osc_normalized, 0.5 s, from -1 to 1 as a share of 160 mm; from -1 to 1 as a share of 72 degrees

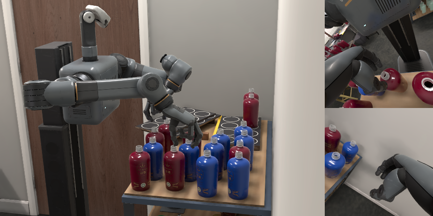R 522 -409 275, 0 0 -100, 100 0 0, 40, tips 17 18 124, 26 75 125, 6 75 124, -13 40 67. L 338 -16 225, 0 1 -100, 90 44 0, 40, tips 17 -18 123, 26 -75 125, 6 -75 124, -13 -40 66. Base. Camera 756 -1728 803, -22 93 -29, 98 22 -3

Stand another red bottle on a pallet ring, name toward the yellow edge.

[0.000, 0.000, 0.000, 0.000, 0.000, 0.000, 0.16, 0.000, 0.000, 0.000, 0.000, 0.000, 0.000, 0.000, 0.000, 0.000, 0.000, 0.000, 0.000, -0.050, -0.066, -0.054, -0.005, 0.000, -0.076, 0.17, 0.000, 0.000, 0.000, 0.000, 0.000, 0.000, 0.000, 0.000, 0.000, 0.000, 0.000, 0.000, 0.000, 0.000, 0.000]
